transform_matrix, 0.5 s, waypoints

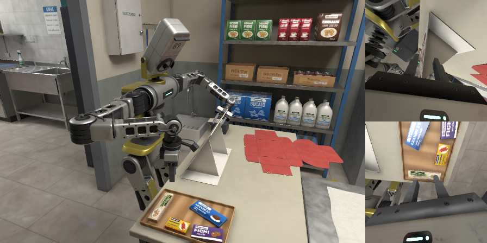R 300 -360 184, 0 0 -100, 34 -94 0, 38. L 292 314 139, -21 -84 -50, 90 3 -43, 37. Base. Camera 629 -1042 700, -36 86 -36, 92 39 0
right matrix: 0.940 0.341 -0.003 0.300 0.341 -0.940 0.001 -0.360 -0.002 -0.002 -1.000 0.184; gripper: 0.038
left matrix: -0.379 0.901 -0.211 0.292 0.540 0.030 -0.841 0.314 -0.751 -0.433 -0.498 0.139; gripper: 0.037
base: 0.000 0.000 0.000

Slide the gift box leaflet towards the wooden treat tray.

right matrix: 0.940 0.341 0.000 0.300 0.341 -0.940 0.001 -0.360 0.000 -0.001 -1.000 0.184
left matrix: -0.458 0.869 -0.186 0.284 0.411 0.022 -0.911 0.317 -0.788 -0.494 -0.367 0.127
